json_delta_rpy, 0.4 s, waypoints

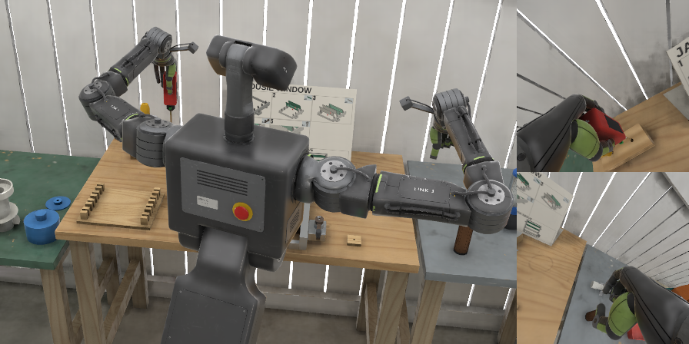R 421 -392 301, 0 0 -100, 100 -1 0, 10, tips 18 29 106, 18 65 108, 6 43 74, -10 40 66, -21 39 60. L 585 482 258, -2 -1 -100, -93 -36 2, 36, tips 16 -22 124, 21 -73 125, 5 -73 125, -13 -67 121, -27 -69 109. Base. Camera -1128 -482 1134, 80 30 -52, 37 -93 3

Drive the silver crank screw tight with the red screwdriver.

{"right": {"position": {"x": -0.5, "y": -0.4, "z": 0.3}, "thumb": {"thumb_x": 0.0, "thumb_y": 0.2, "thumb_z": 0.0}, "index": {"index_x": 0.0, "index_y": -0.2, "index_z": -0.7}, "middle": {"middle_x": 0.0, "middle_y": 0.0, "middle_z": 0.1}, "ring": {"ring_x": 0.0, "ring_y": -0.1, "ring_z": -0.1}, "little": {"little_x": 0.3, "little_y": 0.0, "little_z": 0.1}}, "left": {"position": {"x": -27.8, "y": -75.3, "z": 48.4}, "rotation": {"roll": 0.2, "pitch": -0.1, "yaw": -4.7}, "grip": 0.22, "thumb": {"thumb_x": 1.5, "thumb_y": -32.1, "thumb_z": -10.7}, "index": {"index_x": -0.4, "index_y": 19.0, "index_z": -5.3}, "middle": {"middle_x": 0.2, "middle_y": 10.6, "middle_z": -3.1}, "ring": {"ring_x": 0.5, "ring_y": 3.9, "ring_z": -1.1}, "little": {"little_x": 0.1, "little_y": -0.6, "little_z": 0.0}}, "base": {"forward": -0.2, "left": 0.1, "turn_left": 0.0}}
